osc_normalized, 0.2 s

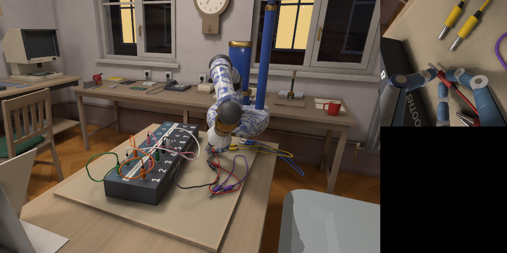R 535 32 39, -53 -30 -79, 69 39 -61, 16, tips 0 -21 147, 12 5 146, -13 6 147. Base. Camera 1405 236 478, -88 -31 -36, -33 94 1

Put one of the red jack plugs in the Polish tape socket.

[0.016, -0.022, 0.154, 0.034, -0.030, 0.000, 0.98, 0.000, 0.000, 0.000, 0.000, 0.000, 0.000, 0.000, 0.000, 0.000, 0.000, 0.000, 0.000]
